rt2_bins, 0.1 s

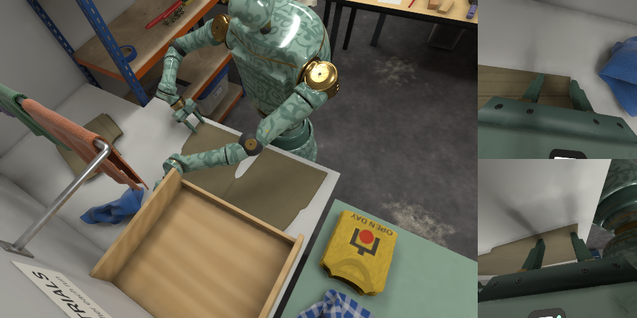R 399 -184 18, -15 55 -82, -97 -25 0, 51. L 767 48 18, 69 14 -70, 19 -98 -1, 51. Base. Camera 721 615 999, -28 -45 -85, -72 68 -12

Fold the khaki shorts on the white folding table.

0 128 128 128 127 128 128 137 128 128 128 128 128 128 138 128 128 128
